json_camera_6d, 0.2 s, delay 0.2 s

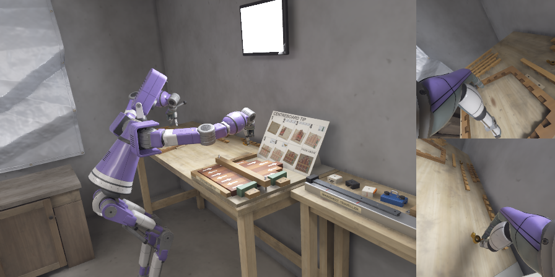R 249 21 2037, 10 95 29, 16 -30 94, 0, tips 15 40 124, 16 54 125, 7 45 64, -10 42 57. L -253 -107 2414, 10 95 28, 48 20 -85, 67, tips 15 10 124, 15 -100 125, 6 -44 74, -10 -40 66. Base. Camera 703, -10 -95 -28
{"right": {"position": [0.249, 0.021, 2.037], "rotation": [-0.982, 0.052, 0.183, 0.159, -0.304, 0.939], "gripper": 0.000, "thumb": [0.015, 0.040, 0.124], "index": [0.016, 0.054, 0.125], "middle": [0.007, 0.045, 0.064], "ring": [-0.010, 0.042, 0.057]}, "left": {"position": [-0.253, -0.107, 2.414], "rotation": [0.870, -0.223, 0.440, 0.483, 0.203, -0.852], "gripper": 0.067, "thumb": [0.015, 0.010, 0.124], "index": [0.015, -0.100, 0.125], "middle": [0.006, -0.044, 0.074], "ring": [-0.010, -0.040, 0.066]}, "base": [0.000, 0.000, 0.000]}

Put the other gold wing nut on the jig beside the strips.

{"right": {"position": [0.243, -0.036, 2.020], "rotation": [-0.982, 0.051, 0.182, 0.159, -0.304, 0.939], "gripper": 0.000, "thumb": [0.016, 0.048, 0.122], "index": [0.017, 0.047, 0.123], "middle": [0.007, 0.045, 0.064], "ring": [-0.010, 0.042, 0.057]}, "left": {"position": [-0.184, -0.106, 2.439], "rotation": [0.974, -0.151, 0.170, 0.205, 0.261, -0.943], "gripper": 0.045, "thumb": [0.015, -0.003, 0.125], "index": [0.015, -0.081, 0.126], "middle": [0.006, -0.044, 0.074], "ring": [-0.010, -0.040, 0.067]}, "base": [0.000, 0.000, 0.000]}
